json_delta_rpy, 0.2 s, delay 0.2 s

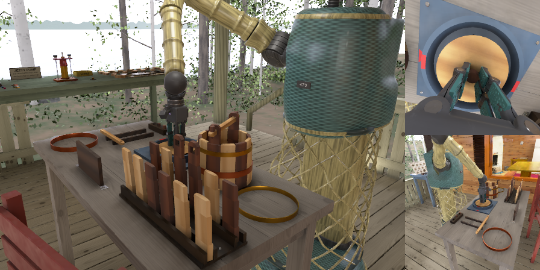R 612 -280 839, 0 0 -100, -5 -100 0, 22. Base. Camera 1326 687 1271, -63 -71 -32, -75 66 1

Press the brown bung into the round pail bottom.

{"arm": {"position": {"x": -0.7, "y": 0.5, "z": 0.0}, "grip": 0.32}}
